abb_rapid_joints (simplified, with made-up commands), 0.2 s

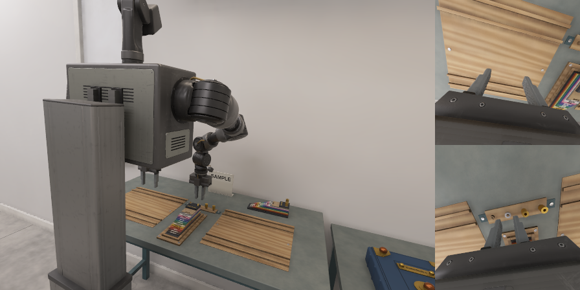R joints 75 -5 -116 67 -62 -4 -20, 502 -12 913, 0 0 -100, 6 -100 0, 25. L joints 82 31 -119 121 -64 -22 -1, 381 222 973, 0 0 -100, 6 -100 0, 68. Torso joints 934. Base. Camera -495 -549 1437, 89 41 -21, 43 -90 7
T_ROB_R: MoveAbsJ [75.3,-4.5,-116.0,67.0,-61.9,-4.2,-19.7], v10, fine, tool0;
T_ROB_R: g_MoveTo 25.0;
T_ROB_L: MoveAbsJ [82.3,31.2,-118.9,120.5,-63.8,-22.0,-0.7], v10, fine, tool0;
T_ROB_L: g_MoveTo 68.0;
Set_torso [934.0];
Set_base [0.0,0.0,0.0];

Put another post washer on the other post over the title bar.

T_ROB_R: MoveAbsJ [75.0,-4.5,-116.2,66.6,-61.5,-4.4,-20.0], v20, fine, tool0;
T_ROB_L: MoveAbsJ [82.3,31.1,-119.0,120.5,-63.8,-22.0,-0.6], v10, fine, tool0;
Set_base [0.1,0.0,0.0];
